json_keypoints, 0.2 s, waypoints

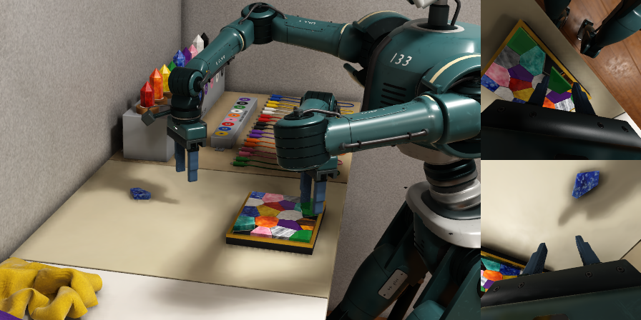R 489 -220 74, -2 0 -100, 30 -95 0, 56. L 250 -24 71, 0 0 -100, -21 98 0, 45. Base. Camera 676 1389 715, -18 -92 -35, -98 18 3
{"right": {"points": [491.3, -219.2, 194.3, 477.8, -183.3, 74.4, 501.0, -255.8, 74.2]}, "left": {"points": [249.3, -24.4, 190.8, 242.6, 7.5, 70.8, 256.4, -55.6, 70.7]}, "base": [0.0, 0.0, 0.000]}

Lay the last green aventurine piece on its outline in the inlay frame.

{"right": {"points": [542.0, -239.9, 186.3, 537.7, -202.0, 66.3, 544.6, -277.8, 66.3]}, "left": {"points": [241.3, -42.7, 183.7, 235.2, -14.3, 63.7, 247.6, -71.6, 63.8]}, "base": [0.1, 0.2, 0.000]}
